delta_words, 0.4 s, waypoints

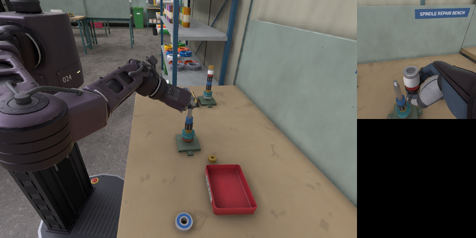R 29 288 533, 23 74 63, 94 0 -34, 24, tips 13 20 104, 20 57 105, 5 57 105, -8 35 48, -18 35 43. Camera 506, 2 55 84, 100 -3 0

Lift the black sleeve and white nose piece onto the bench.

R left 24 down 93 near 42 cw 5 close 15t500511497i500494499m500495498r500501499l501499500
